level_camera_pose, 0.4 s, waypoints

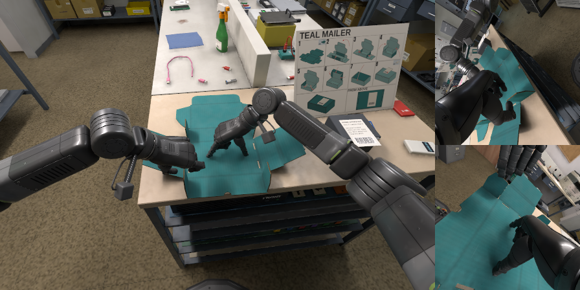R 31 530 423, 0 100 1, -100 0 -5, 73, tips 15 -14 123, 15 106 123, 6 43 75, -10 40 66, -22 39 60. L -89 465 314, -3 97 26, -99 0 -11, 14, tips 17 -26 107, 17 -67 108, 6 -44 74, -10 -40 66, -21 -39 60. Base. Head 0 48. Camera 542, 0 75 66, 100 0 0
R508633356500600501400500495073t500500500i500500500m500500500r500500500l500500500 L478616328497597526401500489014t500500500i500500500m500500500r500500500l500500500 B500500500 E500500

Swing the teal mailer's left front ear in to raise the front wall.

R509636355503600500400503495058t501503501i501496501l501500499 L478623327497597526401500489015
